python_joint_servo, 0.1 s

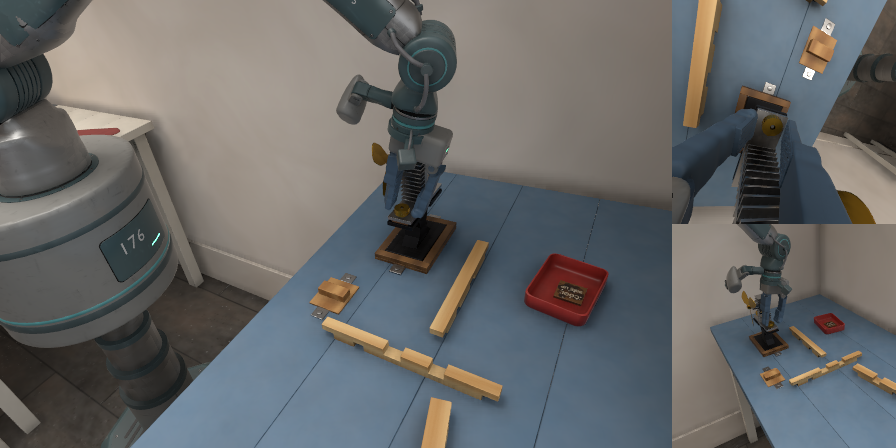R joints -9 55 79 7 59 -72, 621 115 929, -23 7 -97, -94 22 24, 34. Torso joints 278. Base. Camera 733 -509 1340, -28 77 -58, 96 25 -12
arm.servo_j([-0.150, 0.957, 1.382, 0.119, 1.022, -1.260])
arm.gripper.move(0.034)
torso.move(0.278)
base.move(0.000, 0.000, 0.000)

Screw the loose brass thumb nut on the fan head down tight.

arm.servo_j([-0.172, 0.979, 1.359, 0.041, 1.039, -1.478])
